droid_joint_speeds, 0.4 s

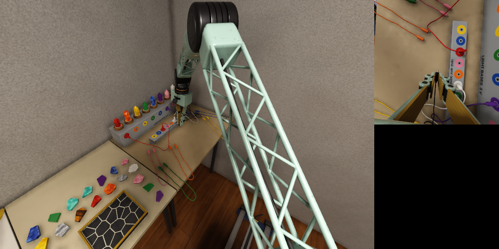R joints -13 54 79 5 49 -128, 924 223 83, -4 6 -100, 68 73 2, 11. Torso joints 155. Base. Head -2 40. Camera 65 207 774, 77 -3 -64, -4 -100 0

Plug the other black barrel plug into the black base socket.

[-0.08, -0.18, 0.02, -0.46, -0.15, 1.09, 1.00, 0.000, 0.000, 0.000, 0.000, 0.00, 0.00]
